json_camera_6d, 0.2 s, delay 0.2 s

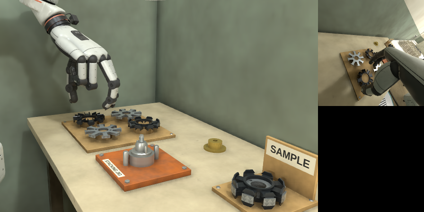R -182 -20 881, -2 97 25, 91 13 -40, 91, tips 21 10 177, 34 123 178, 9 123 178, -14 57 94, -31 56 85. Camera 290, 2 -97 -26
{"arm": {"position": [-0.182, -0.020, 0.881], "rotation": [0.423, -0.220, 0.879, 0.906, 0.126, -0.404], "gripper": 0.091, "thumb": [0.021, 0.010, 0.177], "index": [0.034, 0.123, 0.178], "middle": [0.009, 0.123, 0.178], "ring": [-0.014, 0.057, 0.094], "little": [-0.031, 0.056, 0.085]}}

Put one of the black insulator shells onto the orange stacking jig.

{"arm": {"position": [-0.187, 0.005, 0.881], "rotation": [0.422, -0.217, 0.880, 0.906, 0.117, -0.406], "gripper": 0.091, "thumb": [0.021, 0.010, 0.177], "index": [0.034, 0.122, 0.178], "middle": [0.009, 0.123, 0.178], "ring": [-0.014, 0.057, 0.094], "little": [-0.030, 0.056, 0.084]}}
